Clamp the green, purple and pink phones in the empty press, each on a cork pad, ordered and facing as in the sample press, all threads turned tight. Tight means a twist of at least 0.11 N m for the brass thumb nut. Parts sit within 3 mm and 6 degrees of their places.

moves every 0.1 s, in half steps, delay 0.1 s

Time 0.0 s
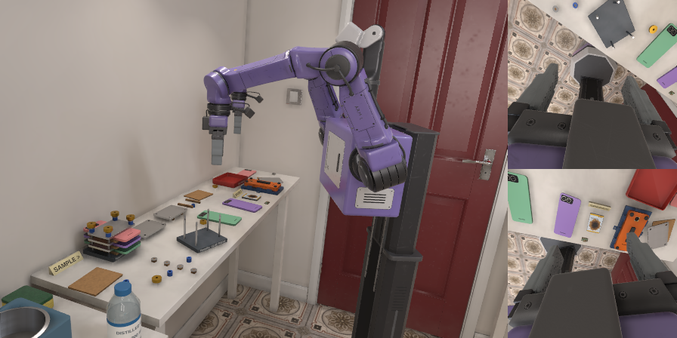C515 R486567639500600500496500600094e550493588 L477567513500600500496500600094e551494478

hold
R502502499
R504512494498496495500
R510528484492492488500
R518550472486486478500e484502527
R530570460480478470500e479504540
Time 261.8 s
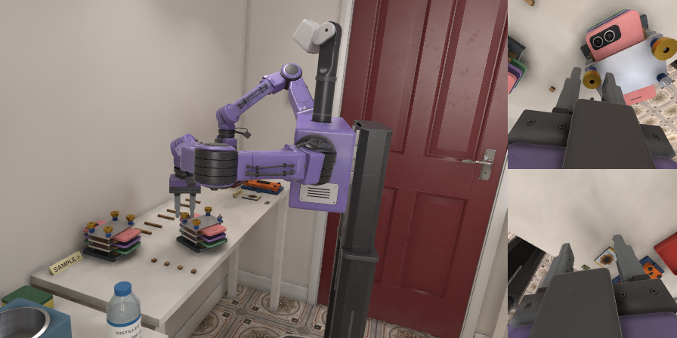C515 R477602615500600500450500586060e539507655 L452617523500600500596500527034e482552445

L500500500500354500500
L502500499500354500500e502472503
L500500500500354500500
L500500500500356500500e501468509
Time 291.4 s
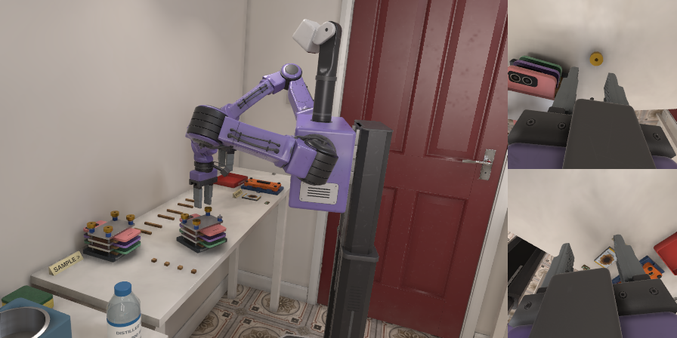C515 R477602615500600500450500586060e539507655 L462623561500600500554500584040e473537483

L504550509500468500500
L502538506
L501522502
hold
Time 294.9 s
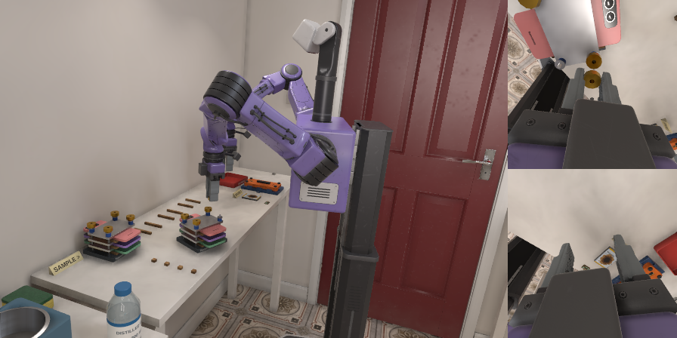C515 R477602615500600500450500586060e539507655 L472608539499600501454499589024e487515465

L523522453
L512522475
hold
hold
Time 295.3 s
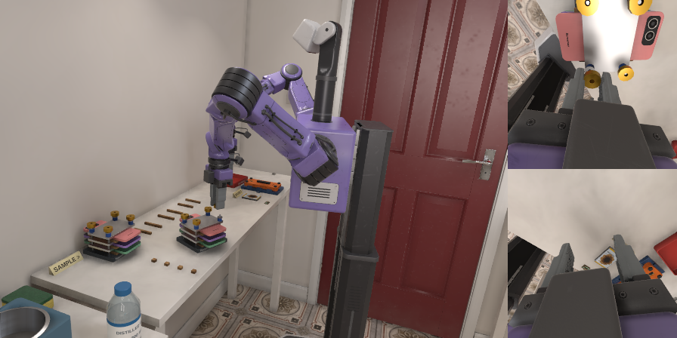C515 R477602615500600500450500586060e539507655 L477610529500600501442499581024e491514457

hold
L500500500
hold
hold
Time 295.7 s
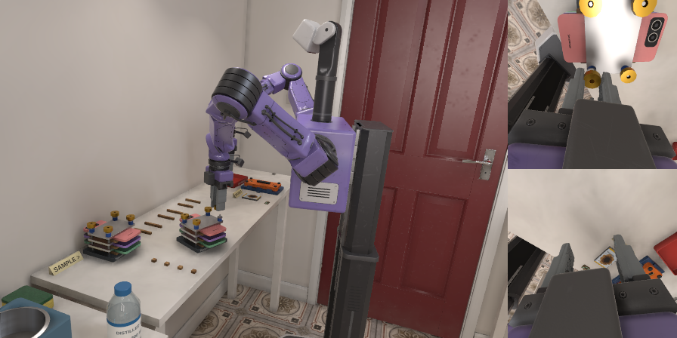C515 R477602615500600500450500586060e539507655 L477611528500600500442500581024e491514457

L507508507
L515516511
L515522511
L509522506
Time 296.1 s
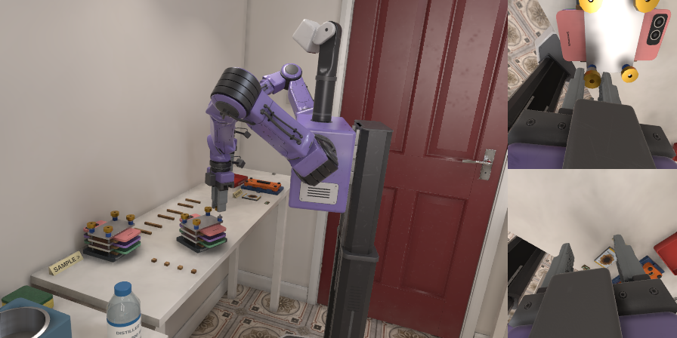C515 R477602615500600500450500586060e539507655 L478612529500600500442500581024e491514458

L504522502
L500520500
Le493508505
L500506500
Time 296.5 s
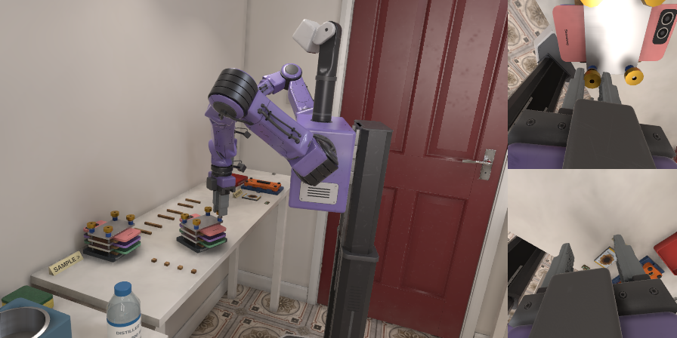C515 R477602615500600500450500586060e539507655 L479616530500600500442500581024e489515460

hold
hold
L500502500500544500500e490520490
L500502500500592500500e484538477
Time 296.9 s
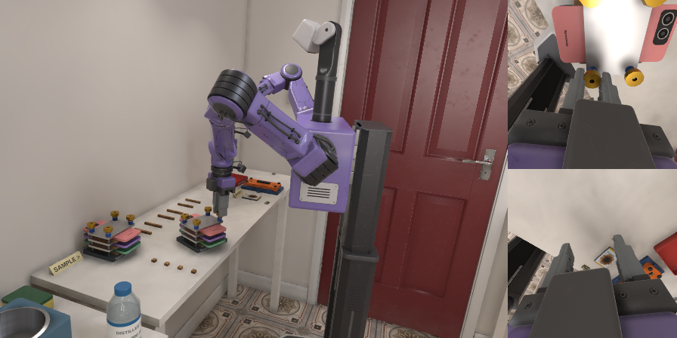C515 R477602615500600500450500586060e539507655 L479617530500600500443500582024e489515460

L500502500500628500500e480550470
L500502500500640500500e480554470
L500502500500642500500
L500502500500644500500e485552474
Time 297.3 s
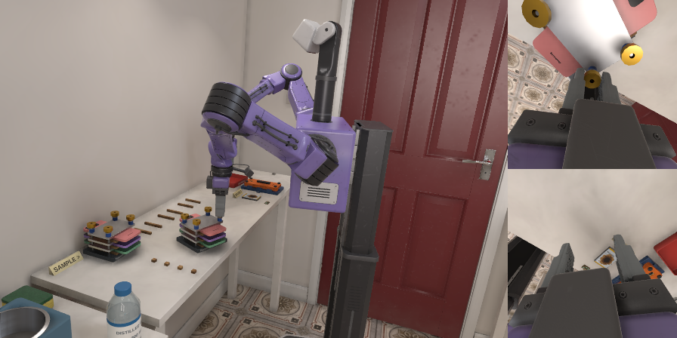C515 R477602615500600500450500586060e539507655 L479617530500600500509500600024e486522456

L500502500500644500500e487550477
L500502500500644500500e488550479
L500502500500644500500e489550483
L500502500500644500500
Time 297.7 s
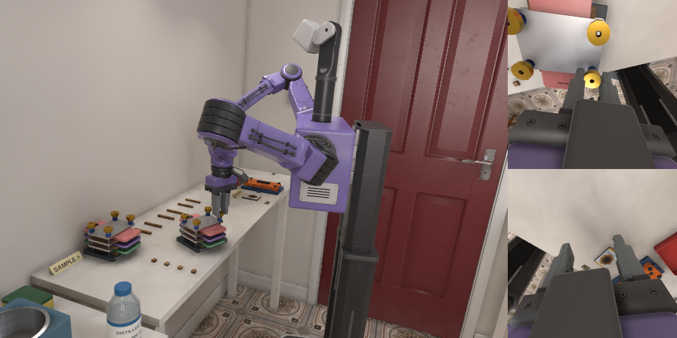C515 R477602615500600500450500586060e539507655 L479617530500600500580500560024e484530452

L500502500500644500500e491546487
L500502500500644500500
L500502500500644500500e493544490
L500502500500644500500e494542492
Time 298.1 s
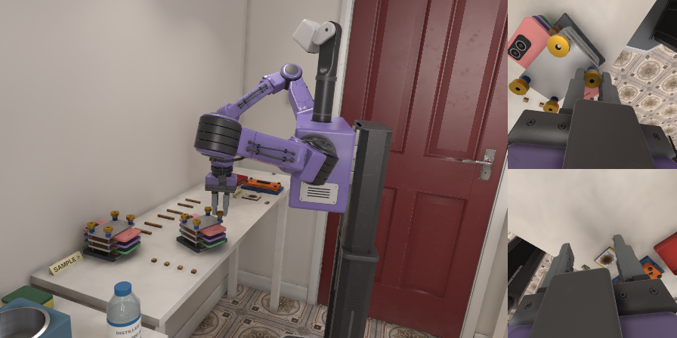C515 R477602615500600500450500586060e539507655 L479617530500600500598500481024e482537450

L500502500500644500500e495544489
L500502500500644500500
L500502500500642500500e496544491
L500500500500642500500
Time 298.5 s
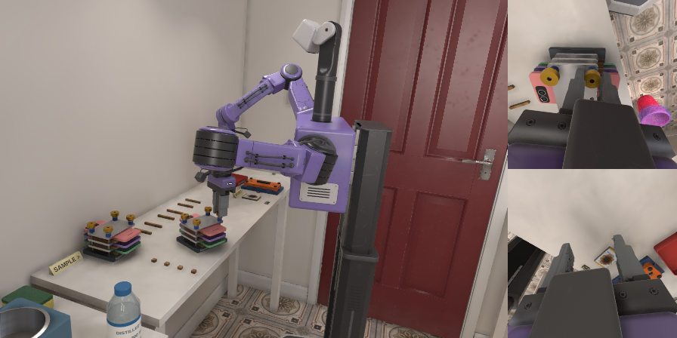C515 R477602615500600500450500586060e539507655 L479617530500600500551500414024e482544448

L500500500500642500500e498542494
L500500500500644500500
L500500500500644500500
L500500500500644500500e500538493
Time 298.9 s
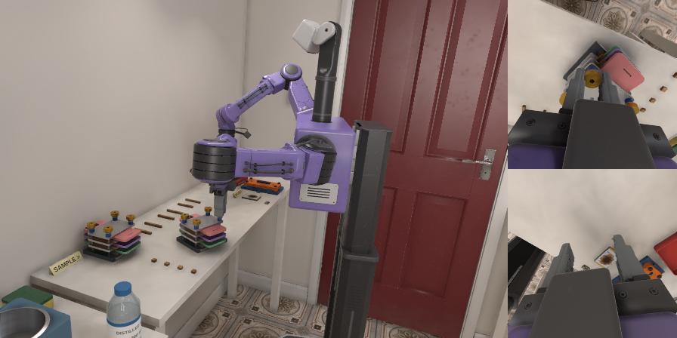C515 R477602615500600500450500586060e539507655 L479617530500600500471500404024e481550447

L500500500500644500500
L500500500500642500500e501538497
L500500500500642500500
L500500500500634500500e502534499
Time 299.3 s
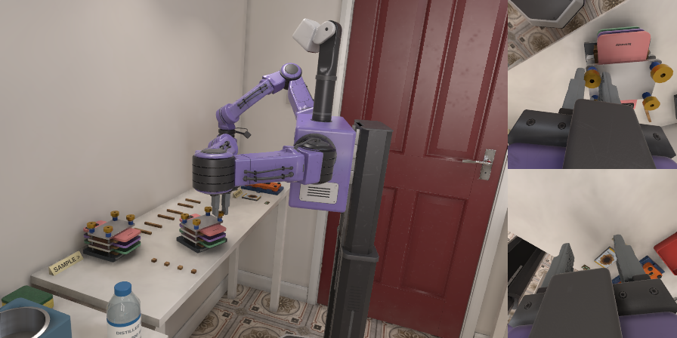C515 R477602615500600500450500586060e539507655 L479617530500600500410500457024e481556446

L500500500500596500500
L500500500500552500500
hold
L500500500500506500500
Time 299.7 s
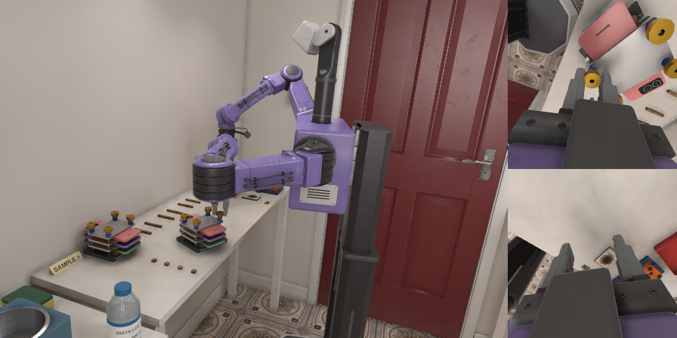C515 R477602615500600500450500587060e540508655 L479617530500600500400500507024e481561446

hold
hold
hold
L500500500500454500510
L500500500500406500500e498478501
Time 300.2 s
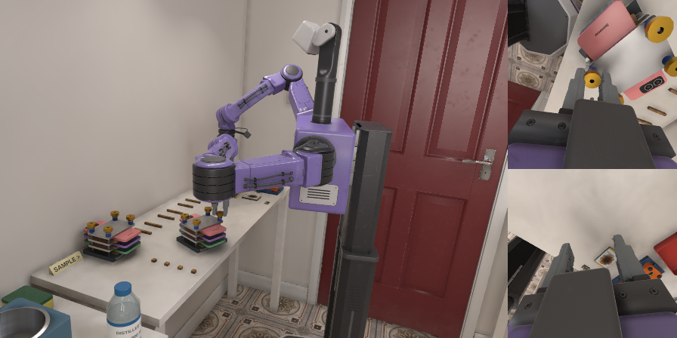C515 R477602615500600500450500586060e540508655 L479617530500600500400500509024e481561446

L500500500500370500500
L500500500500358500500
L500500500500356500500e500464500
L500500500500356500500
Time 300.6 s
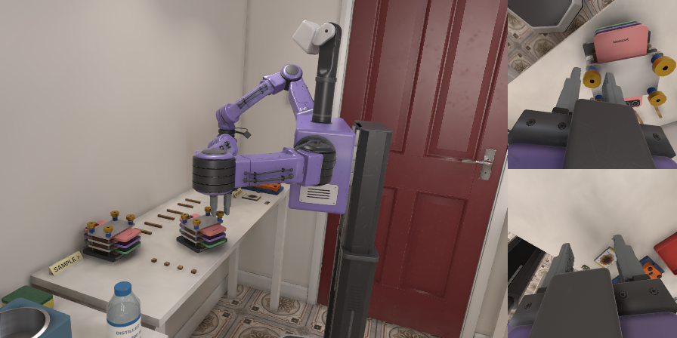C515 R477602615500600500450500586060e539508655 L479617530500600500414500449034e481556446

L500500500500356500500e501468504
L500500500500354500500
L500500500500354500500e502466506
L500500500500354500500
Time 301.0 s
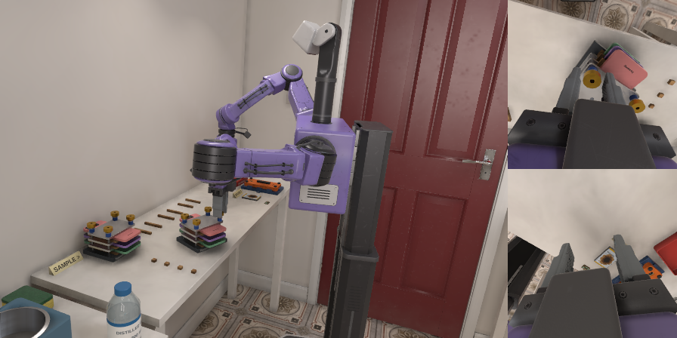C515 R477602615500600500450500586060e539508655 L479617530500600500481500402034e481550447

L500500500500356500500e503464508
L502500499500356500500
L502500499500356500500e505460511
L502498499500354500500e505462511
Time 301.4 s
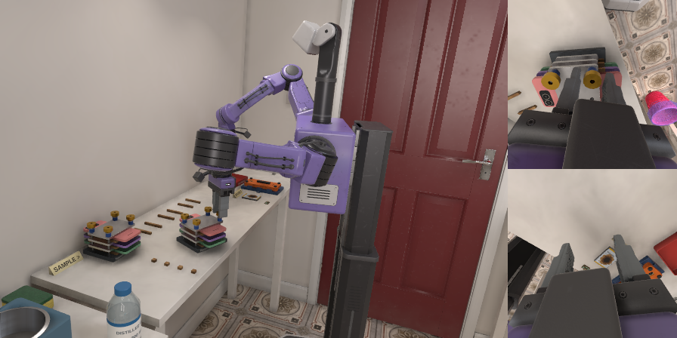C515 R477602615500600500450500586060e539508655 L479617530500600500552500415034e482543448

L500498500500354500500
L500500500500356500500e506460513
L500500500500356500500
L500500500500356500500e509458516
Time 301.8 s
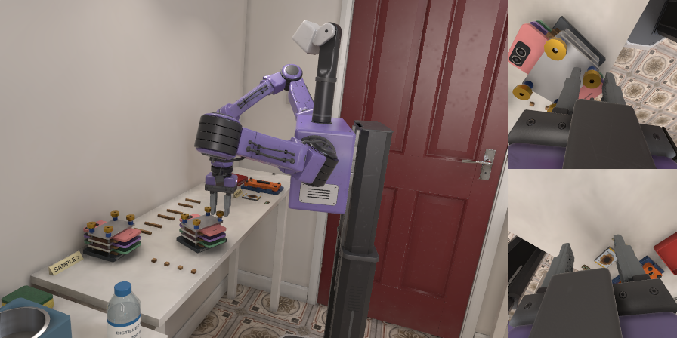C515 R477602615500600500450500586060e539508655 L479617530500600500600500493034e483536450

L500498500500354500500
L500500500500354500500e511456519
L500500500500354500500
L500500500500356500500e514454524
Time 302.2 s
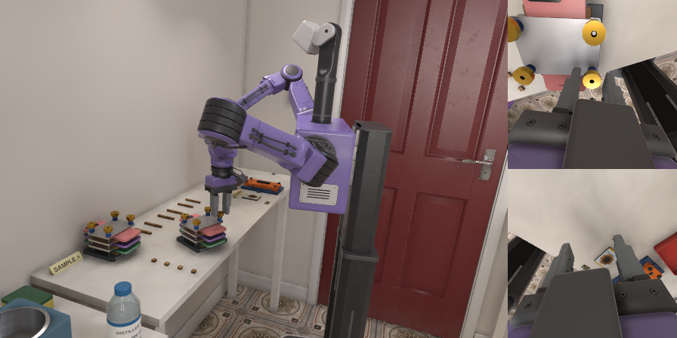C515 R477602615500600500450500586060e539508655 L479617530500600500571500570034e484528453

L500498500500356500500
L500498500500356500500e519452528
L500498500500356500500
L500500500500362500500e523452533
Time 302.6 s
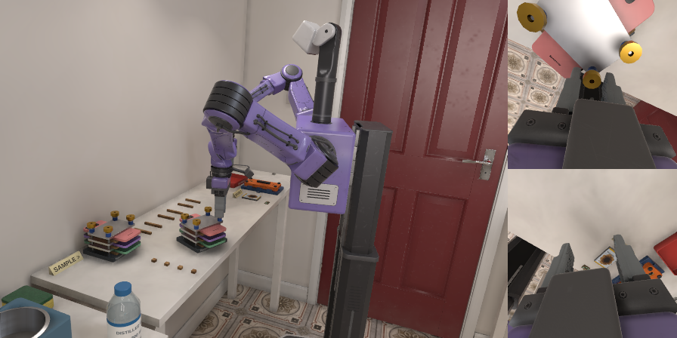C515 R477602615500600500450500586060e539508655 L479617530500600500495500600034e487520458

L500500500500402500500
L500500500500446500500
hold
hold
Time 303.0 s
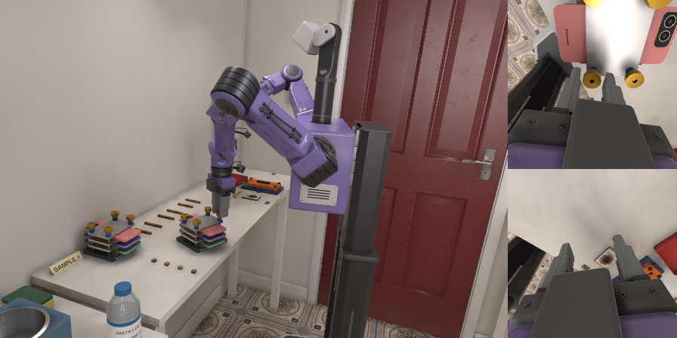C515 R477602615500600500450500586060e540508655 L479617530500600500437500578034e490513462

hold
hold
L500500500500548500486e490520485
L500500500500594500500
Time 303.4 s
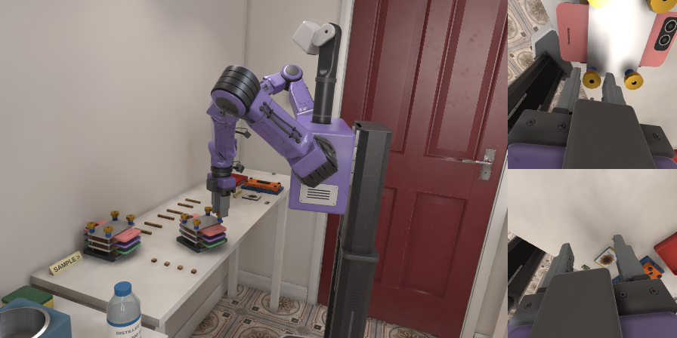C515 R477602615500600500450500586060e540508655 L479617530500600500436500577034e490513463

L500500500500630500500e477552463
L500500500500640500500
L500500500500644500500e479556466
L500500500500644500500
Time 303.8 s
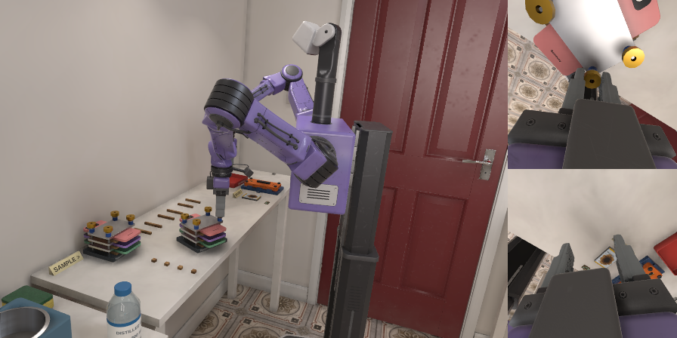C515 R477602615500600500450500586060e540508655 L479617530500600499503500600024e487520458

L500500500500644500500e482554471
L500500500502644499500
L500500500502644499500e487550477
L500500500500644500500e489548481
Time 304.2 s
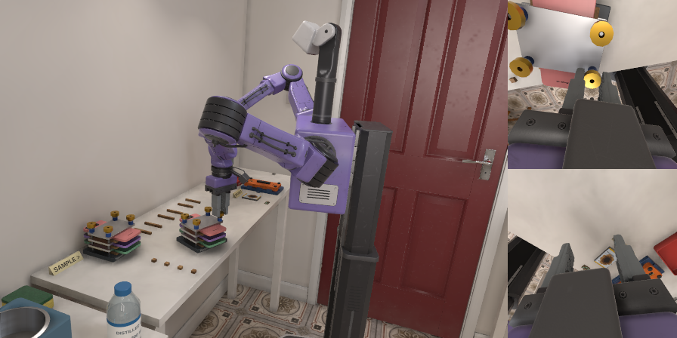C515 R477602615500600500450500586060e540508655 L479617530500600500569500572024e485529453

L500500500500644500500
L500500500500644500500e491548484
L500500500500644500500
L500500500500644500500
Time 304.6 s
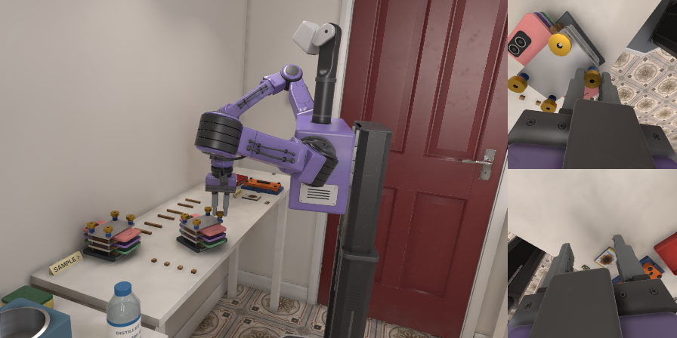C515 R477602615500600500450500586060e540508655 L479617530500600500599500486024e483536450

L500500500500644500500e495540489
L500500500500644500500
L500500500500644500500e496544491
L500500500500644500500
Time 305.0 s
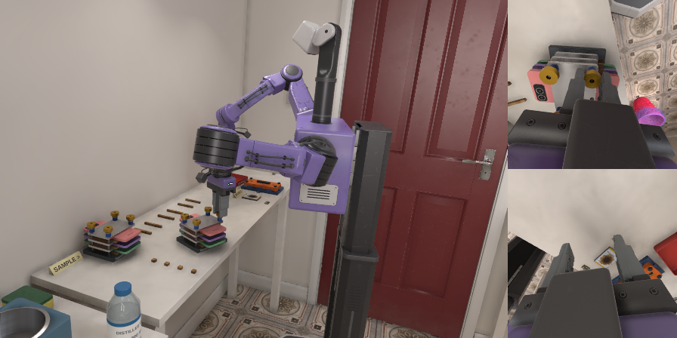C515 R477602615500600500450500586060e540508655 L479617530500600500555500417024e482543448

L500500500500644500500e497542492
L500500500500644500500
L500500500500644500500e498540494
L500500500500644500500
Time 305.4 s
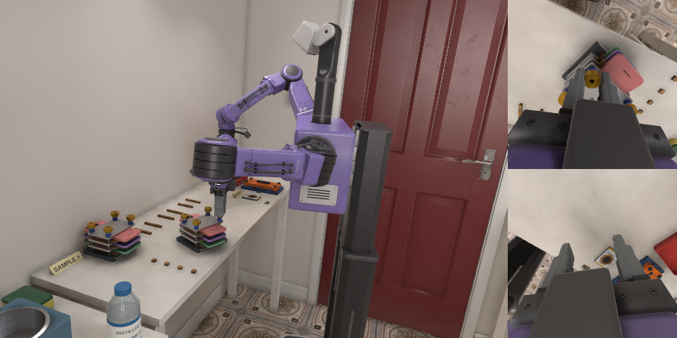C515 R477602615500600500450500586060e540508655 L479617530500600500485500401024e481550447

L500500500500644500500e500538493
L500500500500644500500
L500500500500644500500e501536497
L500500500500636500500
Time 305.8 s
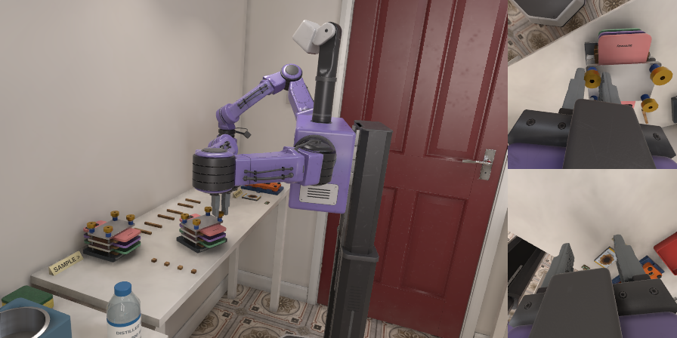C515 R477602615500600500450500586060e539507655 L479617530500600500411500454024e481556446

L500500500500598500500
hold
hold
hold
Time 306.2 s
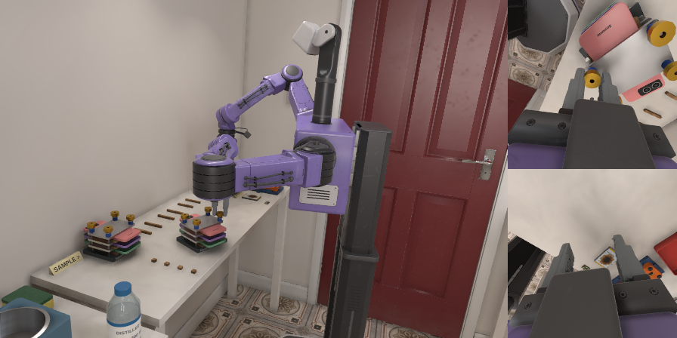C515 R477602615500600500450500586060e540508655 L479617530500600500400500505024e481560446

hold
hold
L500500500500454500510e499498503
L500500500500406500500
L500500500500370500500
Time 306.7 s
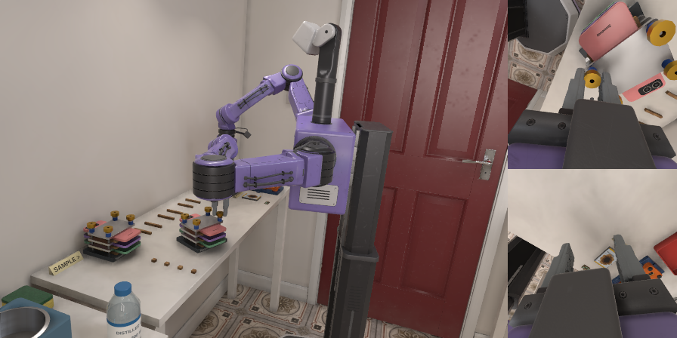C515 R477602615500600500450500586060e540508655 L479617530500600500400500505024e481560446

L500500500500360500500e499462503
L500500500500356500500
L502500499500356500500e501466504
L500500500500354500500
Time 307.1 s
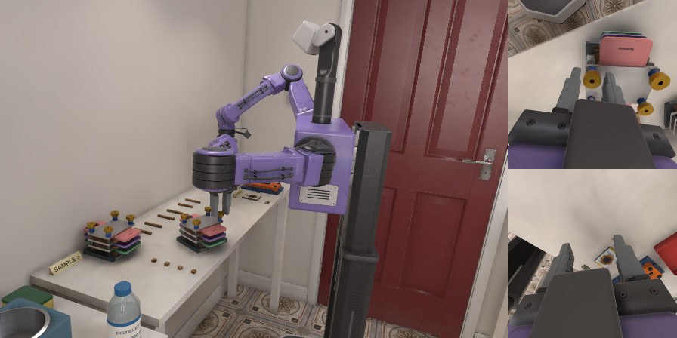C515 R477602615500600500450500586060e540508655 L479617530500600500429500430034e481554447

L500500500500356500500e501468504
L500500500500354500500
L500498500500356500500e503464505
L500498500500356500500
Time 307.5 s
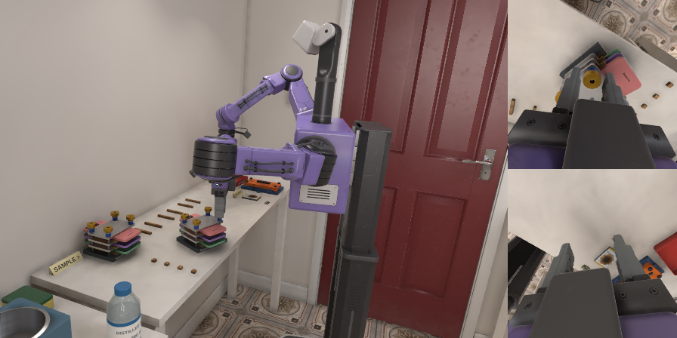C515 R477602615500600500450500586060e539508655 L479617530500600500505500400034e481548447

L500498500500356500500e504464509
L500500500500354500500
L502500499500354500500e504466509
L502500499500354500500
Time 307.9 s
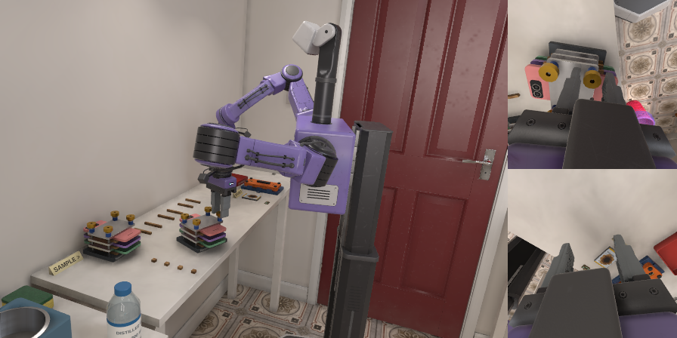C515 R477602615500600500450500586060e540508655 L479617530500600500578500437034e482541449

L502500499500356500500e506462513
L500500500500356500500
L500500500500356500500e509458516
L500498500500354500500
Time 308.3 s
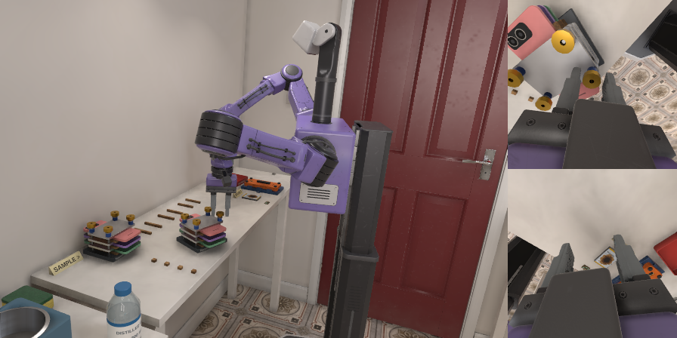C515 R477602615500600500450500586060e539508655 L479617530500600500599500517034e483535451

L500498500500354500500e511456519
L500498500500354500500
L500500500500356500500e514454524
L500500500500356500500
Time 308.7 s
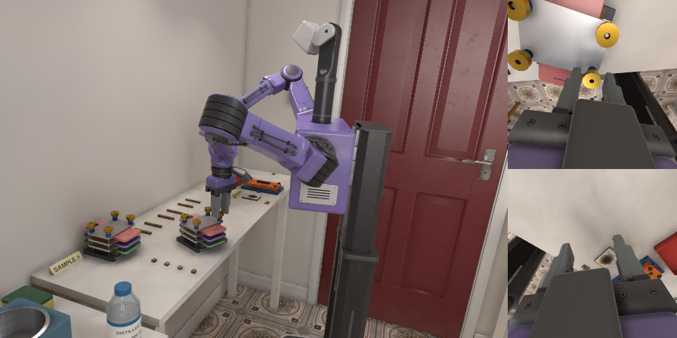C515 R477602615500600500450500586060e539508655 L479617530500600500552500585034e485527454

L500500500500356500500e519452528
L500498500501354502500
L500500500501362502500e523452533
L500500500500402500500
